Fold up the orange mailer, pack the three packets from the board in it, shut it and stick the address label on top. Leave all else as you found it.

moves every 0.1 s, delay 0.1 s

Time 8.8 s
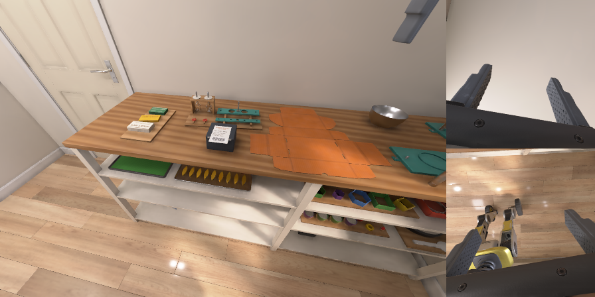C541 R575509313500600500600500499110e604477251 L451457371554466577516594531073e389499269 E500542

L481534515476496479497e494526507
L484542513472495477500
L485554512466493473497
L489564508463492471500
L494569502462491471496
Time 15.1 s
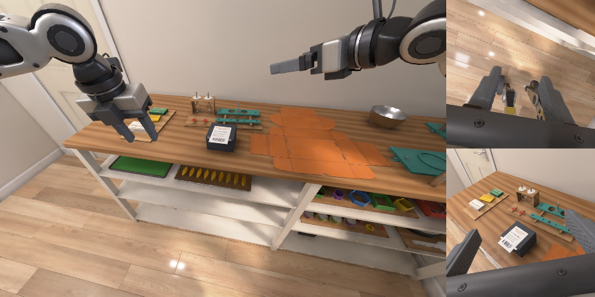C541 R541529355448541575581498558110e621531269 L452561328509598517600491498050e388516278 E500542

R505545479466512497500e493491510
R507541476469513496500e494490508
R509535475473513495500e494490507
R511528475476512493500e494490507
R511524475478511493500e495492506
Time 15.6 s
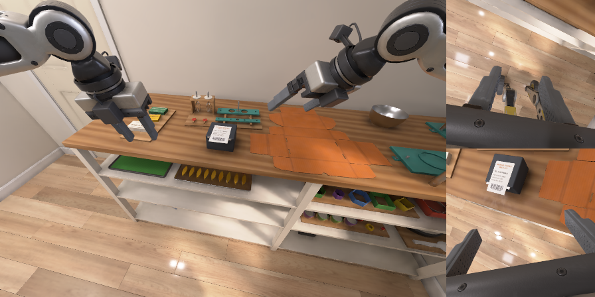C541 R544551342466581548593520531110e618525273 L452561328509598517600491498050e388516278 E500542

R512519477481510493500
R512514479484510493500
R510511482487508493500
R509508485489507493500
R508506487491506495500e497493502
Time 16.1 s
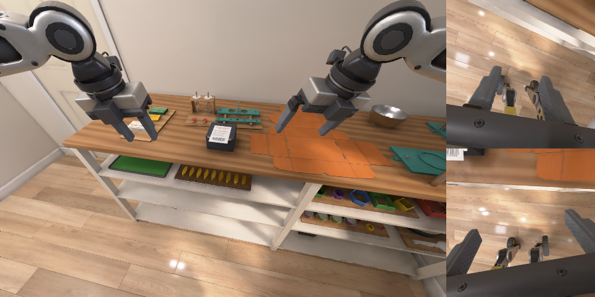C541 R550559331485596525599514508110e616523276 L452561328509598517600491498050e388516278 E500542

R506504490494504496500
R504502494496503497500
R502501497
hold
hold
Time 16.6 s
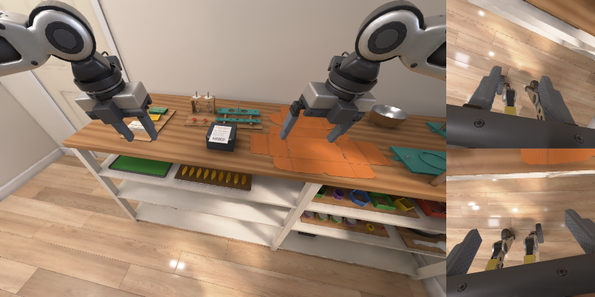C541 R552561327492598517600509501110e615520276 L452561328509598517600491498050e388516278 E500542

hold
B500500499
B500500493
B500500485
B500500476
L501500500 B500500467
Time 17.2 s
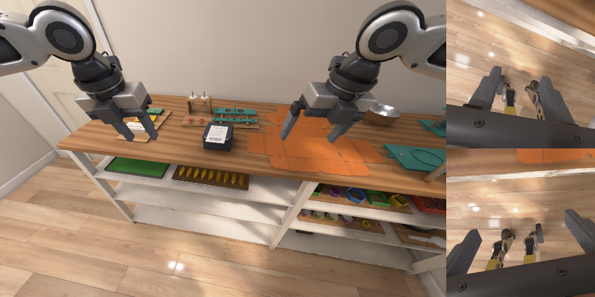C541 R552561327491598517600509501110e615520277 L452561328509598517600491498050e388516277 E500542

R501500500 B500500458
B500500450
L501500500 B500500444
B500500438
R500500499 B500500432
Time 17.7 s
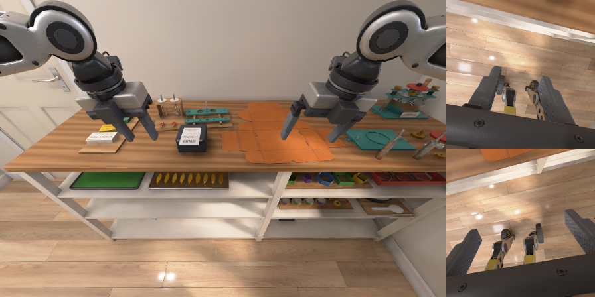C541 R553561327491598517600509501110e614520279 L453561328509598517600491498050e387516275 E500542

B500500427
B500500424
R501500500 B500500422
L500500501 B500500420
B500500419
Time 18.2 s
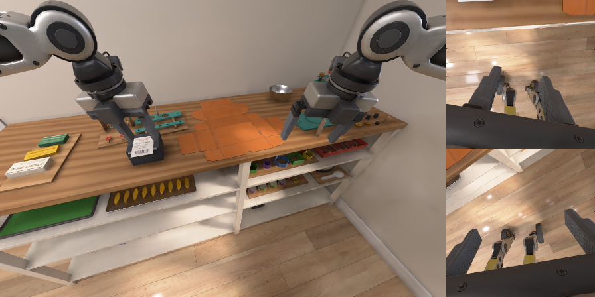C541 R553561327491598518600509501110e614521279 L453561328509598517600491498050e387516275 E500542

B500500419
B500500420
B500500423
B501500427
B501500431
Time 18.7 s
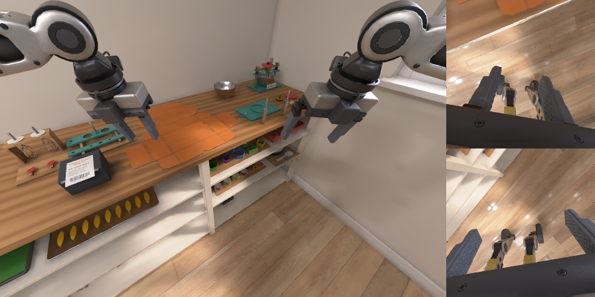C541 R553561327491598518600509501110e614521279 L453561328509598517600491498050e387516275 E500542

B500500436
R499500500 B500500442
B500500449
B500500456
L499500499 B500500464
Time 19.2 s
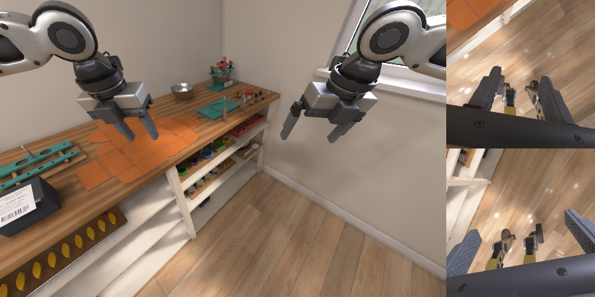C541 R553561327491598518600509501110e614521278 L453561328509598517600491498050e388516276 E500542

B500500473
R499500500 B500500482
L499500500 B500500491
R499500501 B503500498
B510500501
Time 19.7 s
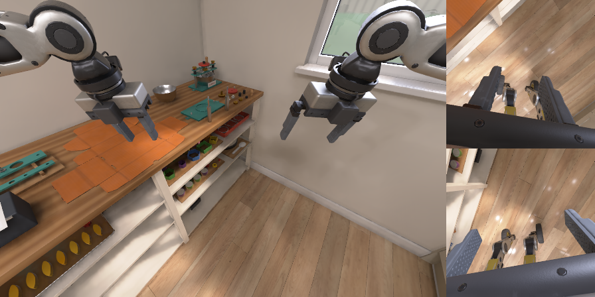C541 R552561327491598518600509501110e615521276 L452561328509598517600491498050e388516278 E500542

B520500501
B531500501
B540500502
B548500502
B555500502
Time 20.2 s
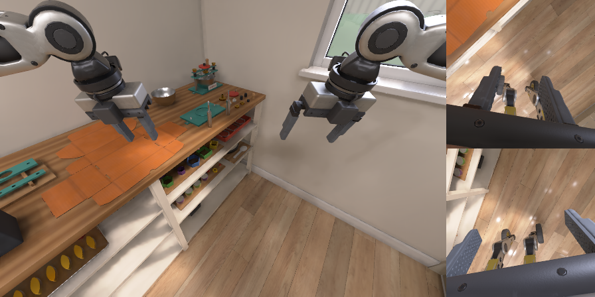C541 R552561327491598518600509501110e615521274 L452561328509598518600491498050e388516275 E500542

B560500502
B564500502
B566500502
B567501503
B567501503
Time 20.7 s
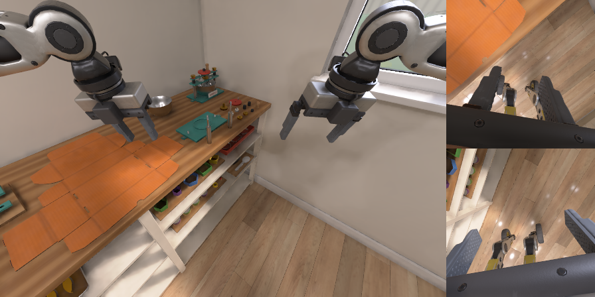C541 R552561327491598517600509501110e615520273 L452561328509598517600491498050e388516274 E500542

B565500503
B560500502
B555500502
B548500502
B541500502
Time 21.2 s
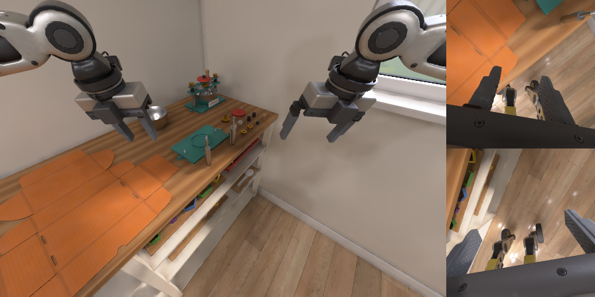C541 R552561327491598517600509501110e615520273 L452561328509598517600491498050e388516275 E500542

B532500501
B522500501
B512500500
B503500502
B499500508
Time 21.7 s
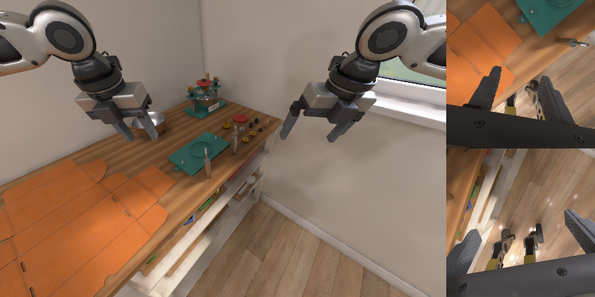C541 R552561327491598517600509501110e615520276 L452561328509598517600491498050e388516277 E500542

B499500518
B501500528
L499501501 B501500537
R499500500 L499500500 B500500546
B500500554
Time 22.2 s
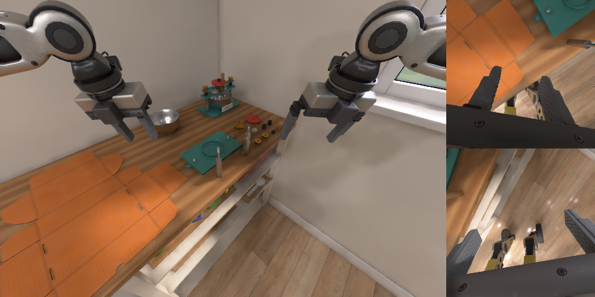C541 R552561327491598517600509501110e616520274 L452561328509598517600491498050e389516280 E500542

R499500500 L499500499 B500500561
R499500501 B500500567
L499500500 B500500572
B500500576
B500500579
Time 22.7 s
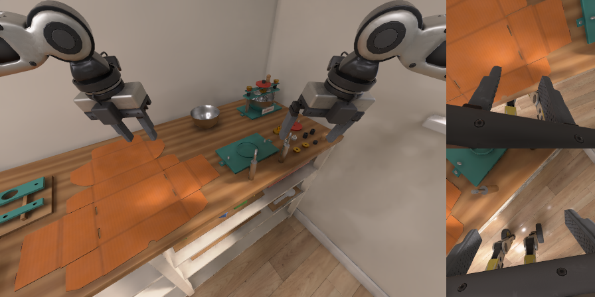C541 R552561327491598517600509501110e616520273 L452561327509598517600491498050e390516281 E500542

B500500580
B500500580
R500500500 B500500578
B500500576
B500500572
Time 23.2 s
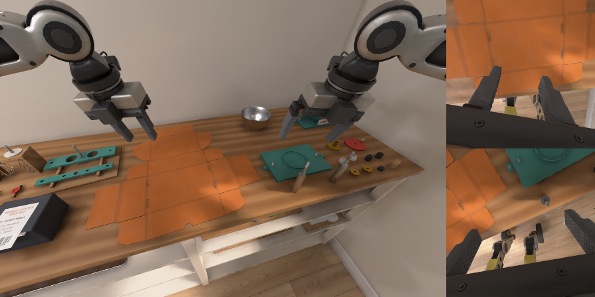C541 R552561327491598517600509501110e616520273 L452561327509598517600491498050e390516281 E500542

B500500567
B500500561
B500500555
B500500547
L501500500 B500500538
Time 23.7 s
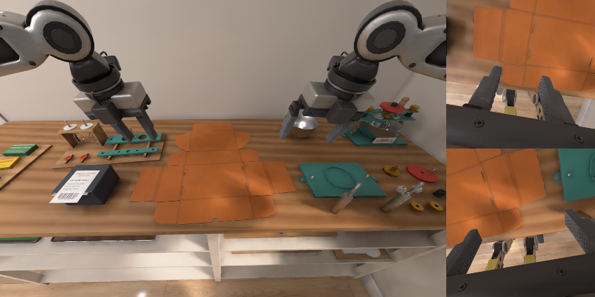C541 R552561327491598517600509501110e616520275 L452561327509598517600491498050e389516279 E500542

R501500500 B500500529
B500500519
R501500499 L501500501 B500500509
R501500499
hold
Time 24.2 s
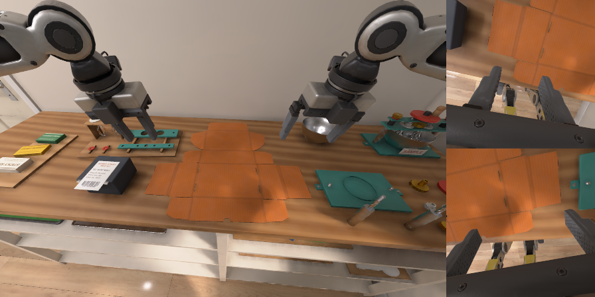C541 R552561327491598517600509501110e615520277 L452561328509598517600491498050e388516278 E500542

hold
hold
R497515512498500500500 L505515513498500500509
R493530524497500500500 L511530525497500500519
R492537531496500500500 L513537531496501500500
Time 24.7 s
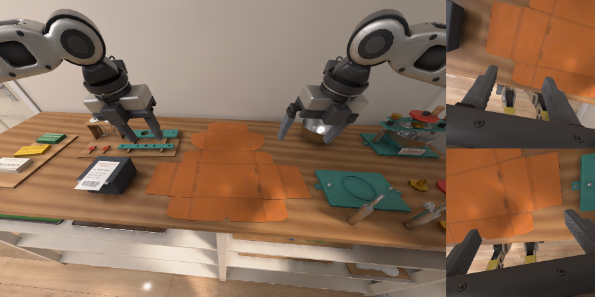C541 R551565331491598516600509500110e614521278 L454565332509598516600491498069e390517280 E500542

R492536530497501500500 L513535530497501500510
R492535528497501500500 L513535529497500500500
R492535528497500500500 L513535530497500500509
R492535529497500500500e478512520 L513535531497501500500e528512521
R492535529497501500500e475511519 L513535530497501500510
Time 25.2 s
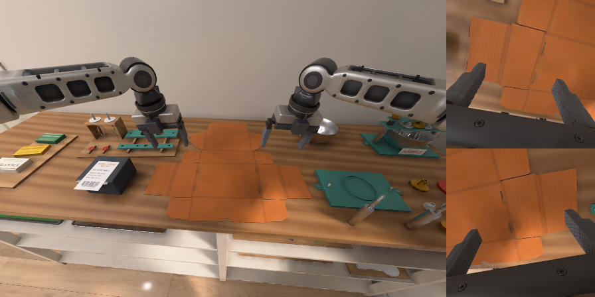C541 R547585346491599508600509499110e604529289 L461585348509599508600491498088e402525293 E500542

R492534529497501500500 L513534529497500500500
R492535529497500500500 L512535529497500500509
R493535528497500500500 L512535530497501500500
R493536526497501500500 L512537528497501500503
R494540519 L509540520498500500500
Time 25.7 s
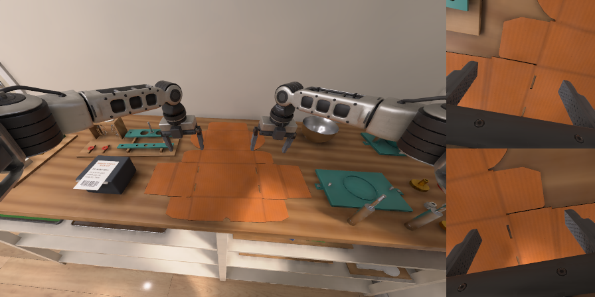C541 R543603362492600502600508498110e587537299 L468603364509600501600491497110e421535303 E500542

R496541511499500500500 L505542512
R499530505 L502531506500500500500
R500516502 L501517502
R500506500
L500506500
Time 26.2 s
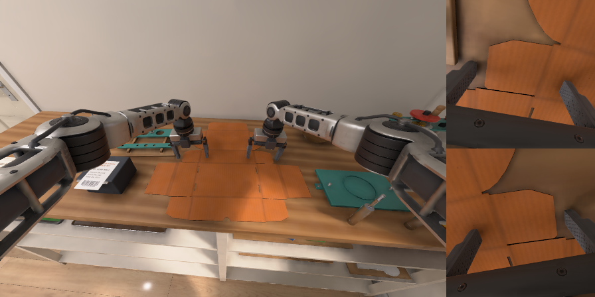C541 R542618367492600501600508497110e575547303 L470618369508600500600492497110e436546306 E500542

hold
R500505500
R499505500 L502505500
R493503500 L508503500
R487500500 L514500500e507497501
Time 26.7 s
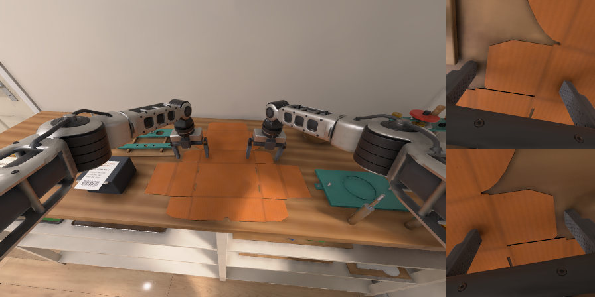C541 R542618367494600500600507497110e575547303 L470618369507600500600493497110e437546306 E500542

R486499500500500503500 L515499500
R493498500
R495494499 L504494499
R494489499 L505489499
R492481500500500504500 L507481500500501496500
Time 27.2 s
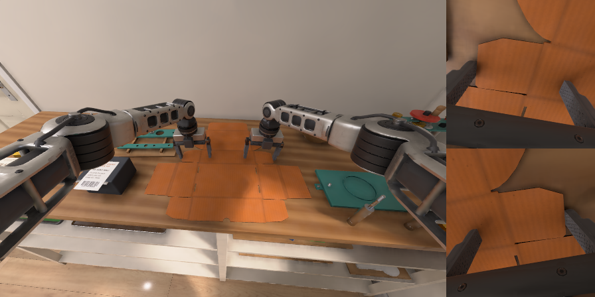C541 R539617366493600500600507497110e573547302 L473617368507600500600493497110e439545305 E500542

R489475500500500506500 L511475499500501494500
R484472500500499507500e505487500 L516473499500500493500
R484476500500499508500e505488500 L516476499500500492500
R499491499500499507500 L501491499500500493500
R518510499500500505500 L482510500499500495500
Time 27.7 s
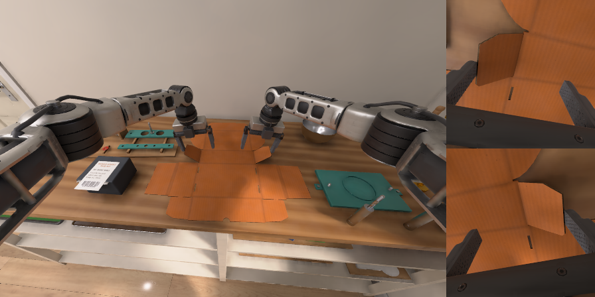C541 R535605367484599501599516497110e576541303 L477605368516599500599484497110e435540306 E500542

R519521500500500504500 L481521501499500496500
R508524500500500504500 L492524500500500497500
R497516500500500504500 L503516499500500496500
R491503500501500506500 L508503500500500493500
R489487500501500510500 L510488500500500490500
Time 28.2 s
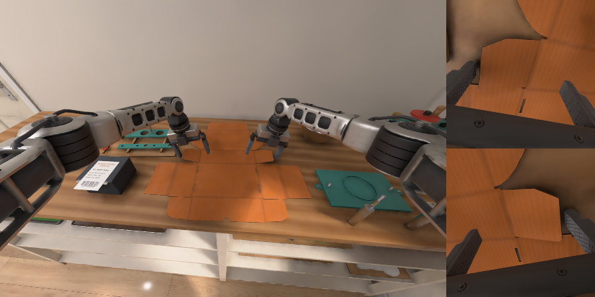C541 R539614366476597501597524497110e580547301 L473614368524597499597476497110e431545304 E500542

R490477500500500513500 L511477500500500488500
R483474500500500514500 L518473499500500486500e490492500
R478476500500500514482 L522475499500500486482
R477481501500500513500 L523481499500500487500
R479487501500500512461 L522487499499500488464
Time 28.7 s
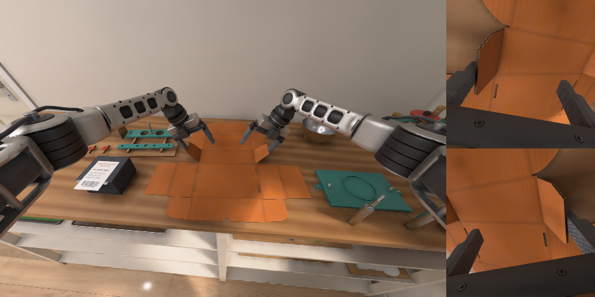C541 R531603366454589501589546497092e584546299 L481603368545589499589455497092e427544304 E500542

R479498501501500510500 L520498500499500490500
R480508501501500507479 L519509500500500492479
R483518500500500504500 L518518499
R486524500e487509502 L514524499
R489524500 L512523500
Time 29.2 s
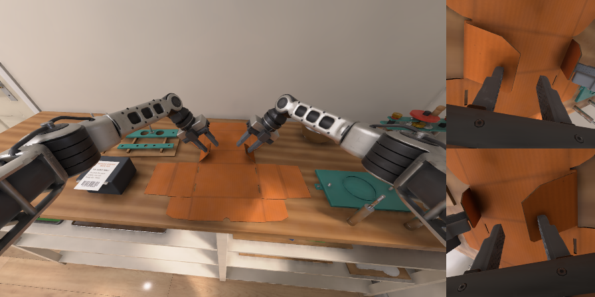C541 R520606367443582502582557497045e580551300 L492606367557582498582443498045e430548303 E500542

R491516501 L508517500
R497498500500500498500 L503498500500500502500
R503478500500500496500 L497478501500500504500
R512464500500500492500 L489464501500500508500
R518462496500500488513 L482462497500500512513
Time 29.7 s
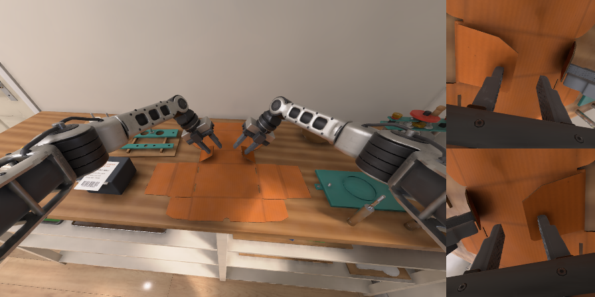C541 R519605367447585502584553497045e577551300 L493605368553585498585447498045e434549304 E500542

R521475482500500487500 L477475483501500513500e469474497
R522493465499500487512e535484488 L476492467500500512521e459481491
R523501457499500488500e537487484 L475501458500500512500e458486487
R522501456499500488513 L476501456500500512512e465487487
R520504455499500489500 L478504456500501512500e470489486
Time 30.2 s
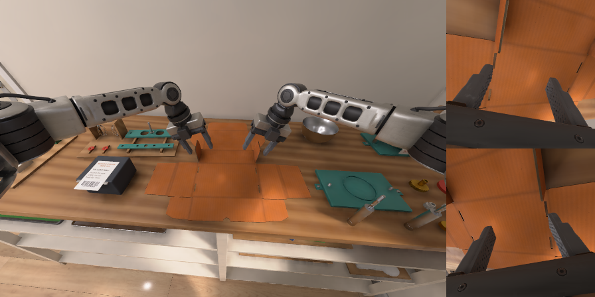C541 R531597352468595502595532497083e592540296 L480597353532595500595468497082e417537301 E500542

R518507454499500489511 L480507455500501511512e475491487
R514513454499500491500 L484513455499500509500e478495487
R509517455499499493511 L488517455499500507511
R507520455499499494500 L490520456499500506500
R506522457499500494505 L491523457500500506504
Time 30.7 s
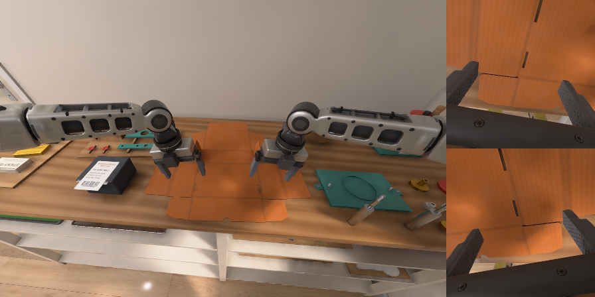C541 R538603327485599501599515497105e605538288 L471603329515599500599485497106e403533294 E500542

R505530465499500495500 L494530465500500505500
R503536476500500497500 L496536476
R502529488 L498529488499501501500
R501515496 L499515496e502504501
R500506499 L500505499
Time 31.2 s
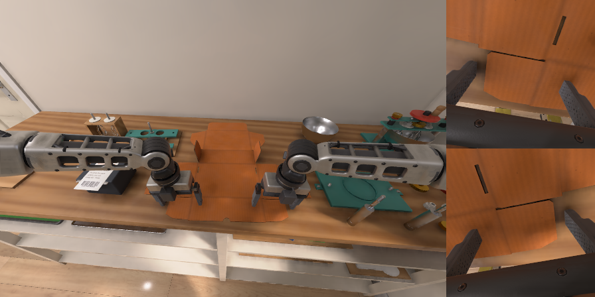C541 R540618313491600501600509497110e608544283 L469618315509600500600491497110e400540291 E500542

hold
hold
R492501500 L508501500
R486501500 L514501499
R487501500 L511501499
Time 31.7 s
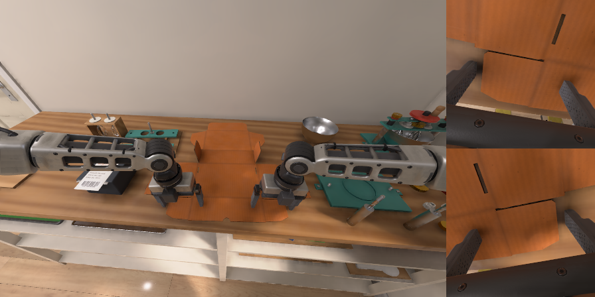C541 R538618313492600501600508497110e607545284 L470619315508600500600492496110e401540292 E500542

R493500500 L505500499500500499500
R495495500500499502500e499495502 L504495500
R494489500 L504489500
R492481501500500504500 L507481500500500496500
R489475500500500506500 L511476500500500494500
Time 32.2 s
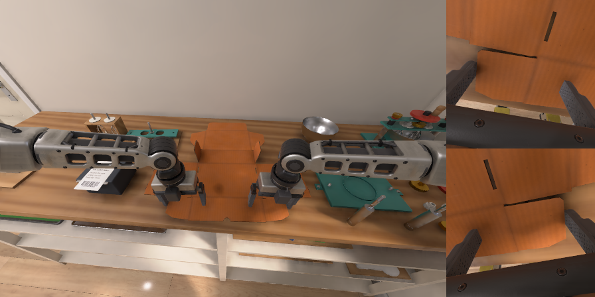C541 R537616313493600500600507497110e606543286 L471616315507600500600493497110e403539293 E500542

R484473500500499508500 L516473499500500492500
R484476500500499509500 L516476499500500492500
R499492500500500508500 L500492500500501493500
R518510500500500506500 L482509500499501494500
R518521500 L481521500499500496500e484506486
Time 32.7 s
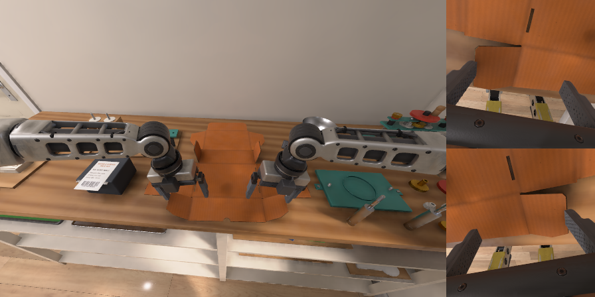C541 R535607313482598500598518497110e608540284 L473607315517599500598483497110e399536291 E500542

R508524500501500503500 L492525500500500497500e493509493
R498516500500500505500 L503517501500500495500e498509497
R492503500500500507500 L509503500500499493500
R489488500501500510500 L510487500500500490500
R488477500501500512500 L511477500500500488500
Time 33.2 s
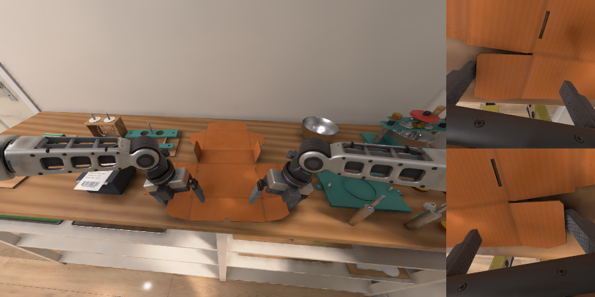C541 R536614313473596501596527497110e613544279 L472614315527596499596473497110e395540287 E500542

R483473501500500514500 L517473500500500486500
R478475501500500514482 L522475499500500486482
R477481501500500513500 L523481499500500487500
R478488500500500512467e499501501 L522487499500500488468
R480498501500500510500e497503503 L521498499499500490500
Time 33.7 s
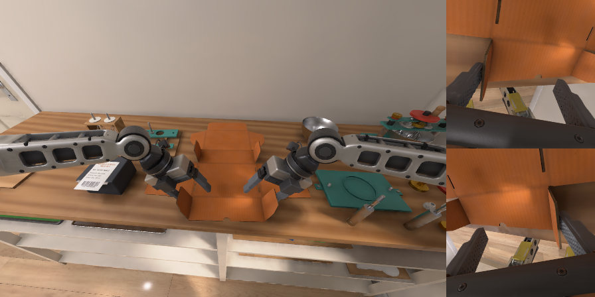C541 R527602313451587501587549497078e615544276 L482602315549587499587451498077e391540283 E500542

R481508501500500508479 L519509500499500492479
R483518500 L517518500
R486524500 L514524500
R489523500 L511523499
R491516500 L508516500
